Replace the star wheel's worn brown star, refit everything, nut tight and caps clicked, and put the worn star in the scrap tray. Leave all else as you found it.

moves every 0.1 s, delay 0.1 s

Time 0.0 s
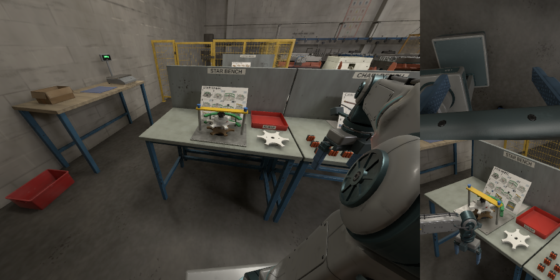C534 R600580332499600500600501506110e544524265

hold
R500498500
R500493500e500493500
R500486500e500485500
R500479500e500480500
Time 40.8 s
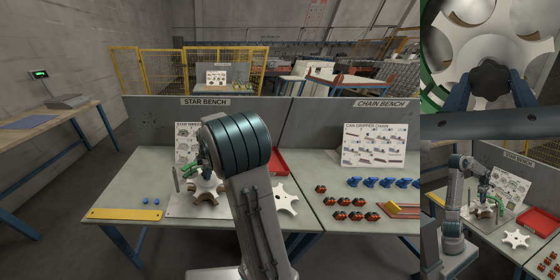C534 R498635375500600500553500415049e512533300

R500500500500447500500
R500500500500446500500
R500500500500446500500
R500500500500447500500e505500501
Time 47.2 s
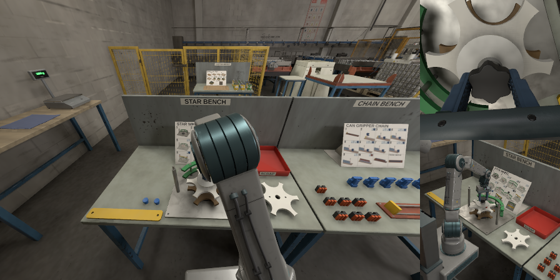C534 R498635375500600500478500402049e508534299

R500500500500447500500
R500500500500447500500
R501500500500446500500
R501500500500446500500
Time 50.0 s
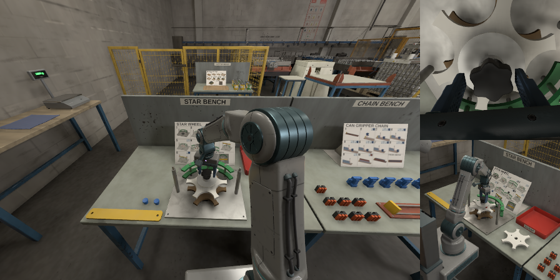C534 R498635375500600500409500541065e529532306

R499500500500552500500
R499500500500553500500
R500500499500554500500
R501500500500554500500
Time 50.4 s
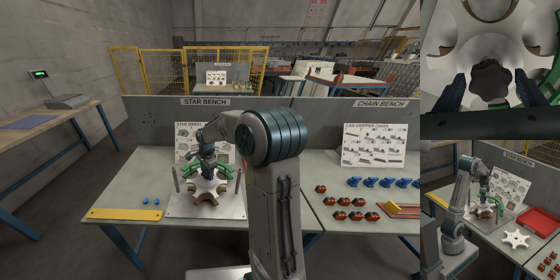C534 R498635375500600500474500597065e526532305

R500500500500553501500
R500500500500553500500
R500500500500554500500e489501497
R500500500500554500500
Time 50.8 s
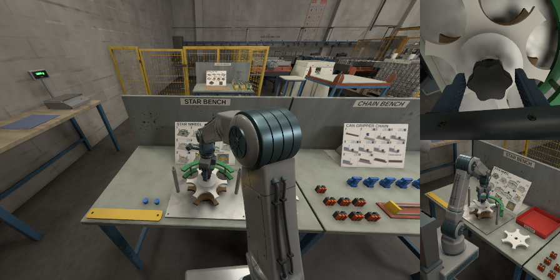C534 R498635375500600500551500586065e522532303

R500500500500553501500
R501500500500553500500
R500500500499554500500
R499500500500554500500
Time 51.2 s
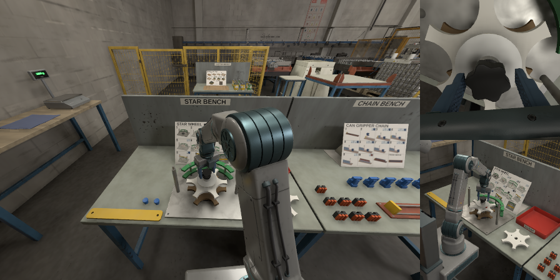C534 R498635375500600500594500533065e519532302

R500500500500553500500
R501500499500553500500
R500500500500553501500
R500500500500553500500
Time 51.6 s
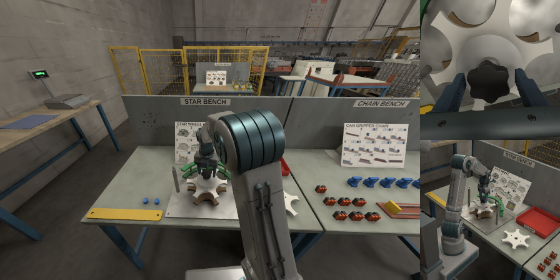C534 R498635375500600500590500456065e516532301

R500500500500554500500
R500500500500554500500
R500500500500553500500e487502496
R501500500500553500500
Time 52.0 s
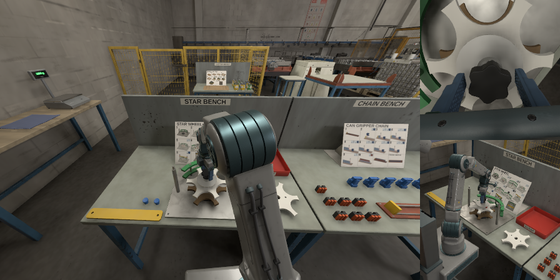C534 R498635375500600500522500402065e511533300

R500501500500554500500
R500500500500554500500
R500500500500553500500
R500500500500549500500
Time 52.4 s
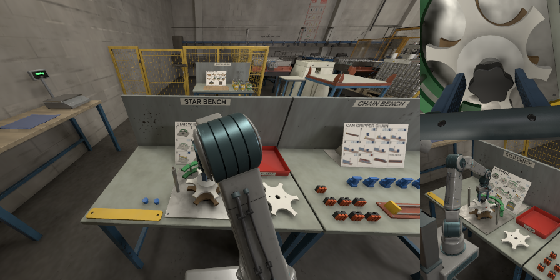C534 R498635375500600500445500416065e507534299

R500500500500531500500
R500500500500512500500
hold
hold
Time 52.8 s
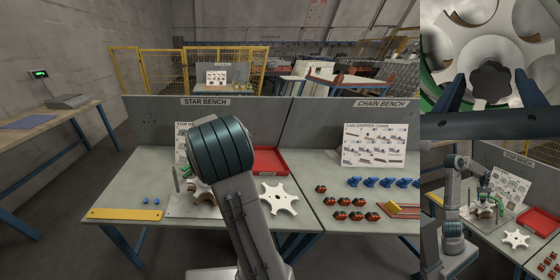C534 R498635375500600500430500428065e505535298

hold
R499500500501499500472
hold
hold
hold
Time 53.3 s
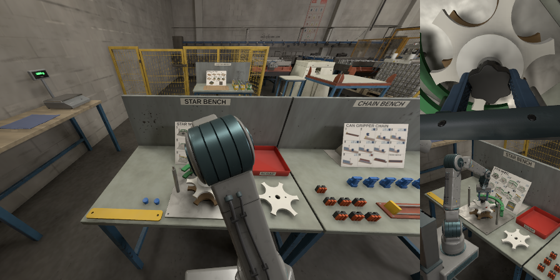C534 R498635375500600500431500428049e505535298

R501500500500497500500
R501500500500478500500
R500499500500458500500
R500499500500448500500
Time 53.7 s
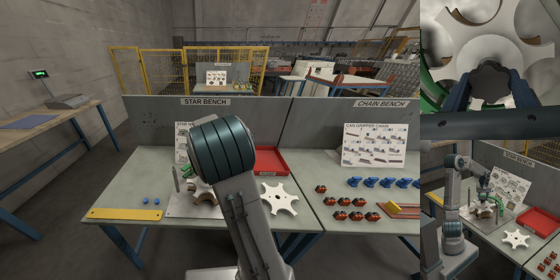C534 R498635375500600500448500414049e507534299

R500499500500447500500
R500499500500447500500
R500499500500446500500
R500500500500446500500
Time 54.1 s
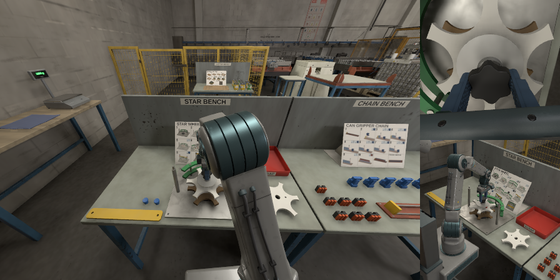C534 R498635375500600500534500406049e512533300

R500500500500446500500
R500500500501447500500
R501500500501447500500
R501500500501446500500
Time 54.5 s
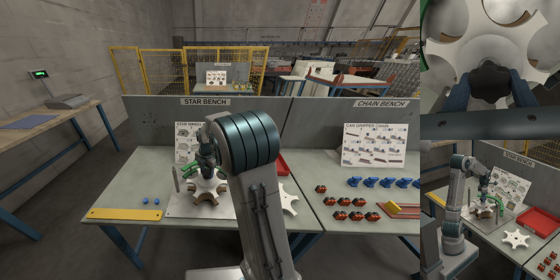C534 R498635375500600500586500450049e516533301

R501500500501446500500
R501500500501446500500
R501500500501447500500
R501500500501447500500
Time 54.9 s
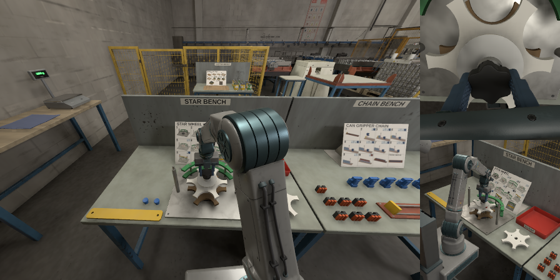C534 R498635375500600500596500527049e520532303

R501500500500446500500e504499501
R501500500500446500500
R501500500501447500500
R501500500500447500500
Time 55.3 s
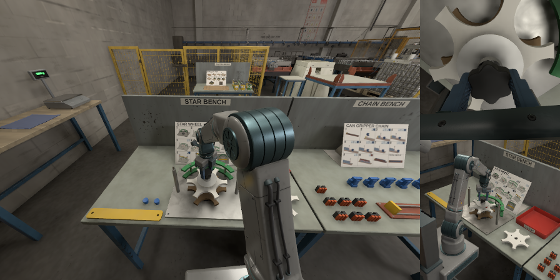C534 R498635375500600500548500588049e522532303

R501500500500446500500
R501500500501446500500
R501500500500447500500
R501500500500447500500
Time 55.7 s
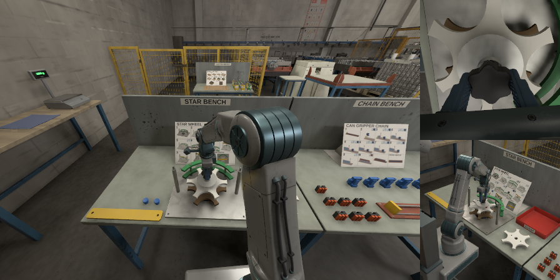C534 R498635375500600500470500596049e526532305

R501500500500446500500
R501500501500446500500
R501500501500449500500
R501500501500463500500
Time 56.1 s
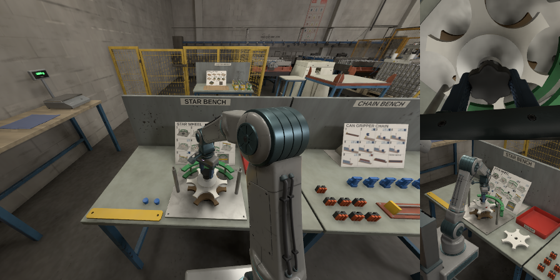C534 R498635375500600500411500546049e529532306

R501500501500479500516
R501500501500496500500
R501500500500511500500
R499500500500530500500
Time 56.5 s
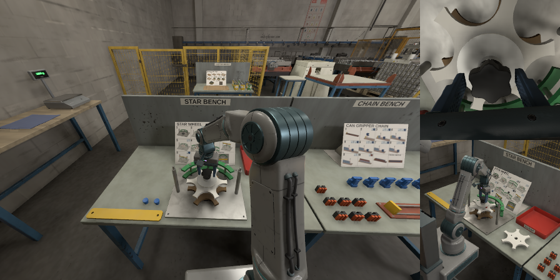C534 R498635375500600500403500524065e530533306

R499500500500546500500
R500500500500552500500
R500500499500553500500
R500500499500554500500
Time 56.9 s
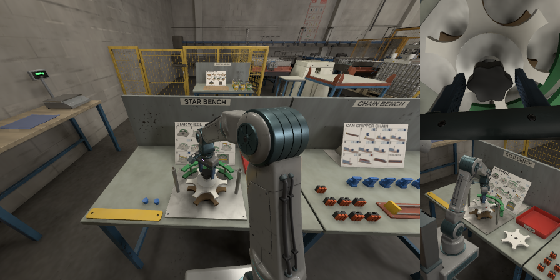C534 R498635375500600500438500579065e527532305

R500500500500554500500
R500500500500553500500
R500500500500553500500e489500496
R500500500500554500500
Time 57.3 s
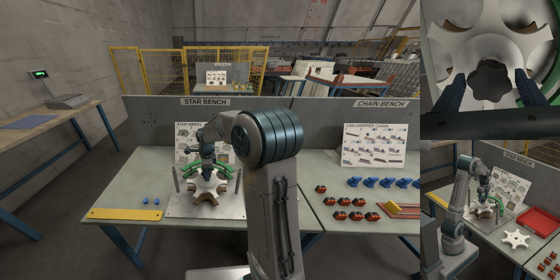C534 R498635375500600500523500597065e523532304

R500500500500554500500
R501500500500553500500
R500500500500553500500
R500500500500553500500
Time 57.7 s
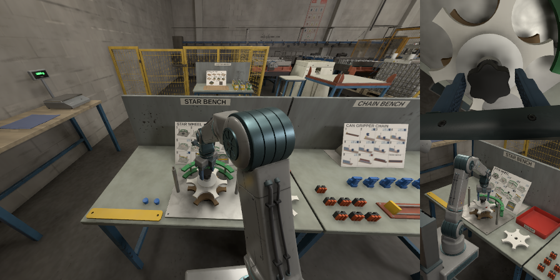C534 R498635375500600500586500551065e520532302

R500500500500554500500
R500500500500554500500
R500500500500553500500
R500500500500553501500
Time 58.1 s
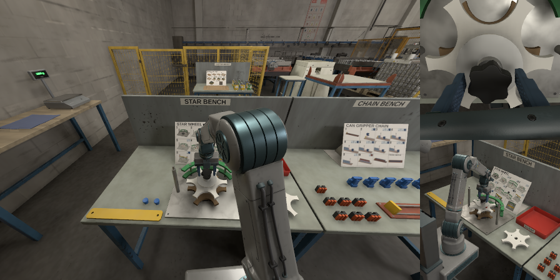C534 R498635375500600500597500474065e516533301

R500500500500553501500
R500500500500554500500
R500500500500554500500
R500500500500553500500
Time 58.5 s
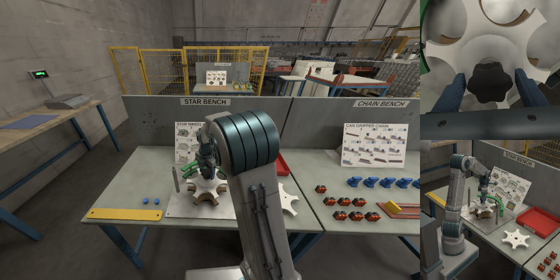C534 R498635375500600500557500418065e513533300

R501500500500553500500e487502496
R500500500500554500500
R499500500500554500500
R501500500500553500500
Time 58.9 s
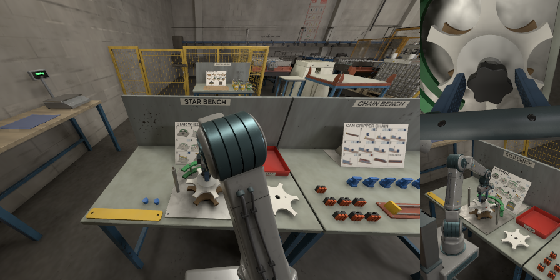C534 R498635375500600500481500402065e508534299

R501500500500549500500
R500500500500531500500
R500500500500512500500
hold
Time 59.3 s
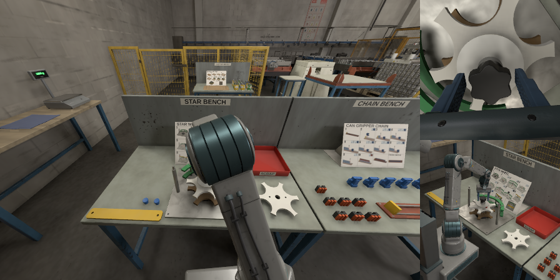C534 R498635375500600500431500428065e505535298

hold
R499500500500499500472
R500500500
hold
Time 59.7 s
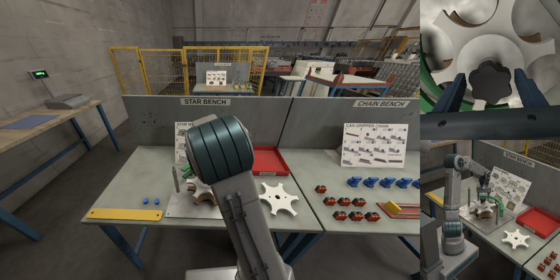C534 R498635375500600500431500428049e505535298

hold
R501500500500496500500
R501500500500478500500
R501500500500459500500
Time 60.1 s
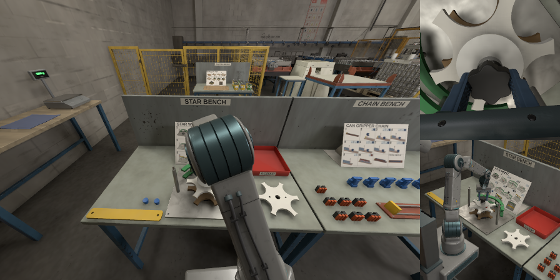C534 R498635375500600500435500424049e506534298

R501500500500450500500
R501500500500447500500
R501500500500447500500
R501500500500447500500
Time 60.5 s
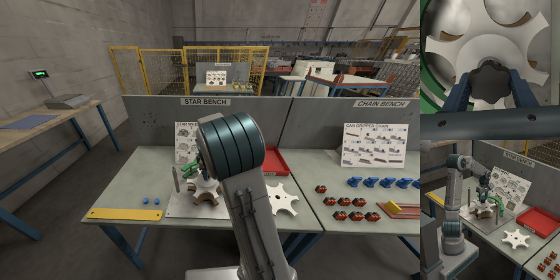C534 R498635375500600500504500400049e511533300

R501500500501447500500
R501500500501448500500
R501500500501448500500
R501500500500447500500
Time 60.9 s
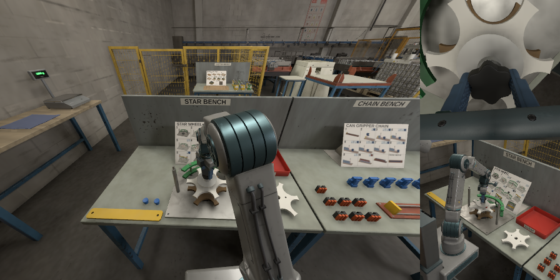C534 R498635375500600500573500432049e515533301

R501500500500447500500
R501500500500447500500
R501500500500447500500
R501500500500448500500
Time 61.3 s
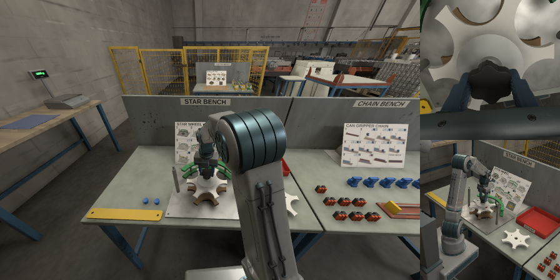C534 R498635375500600500599500513049e519532302

R501500500500448500500
R501500500500447500500e505500501
R501500500500447500500
R501500500500448500500
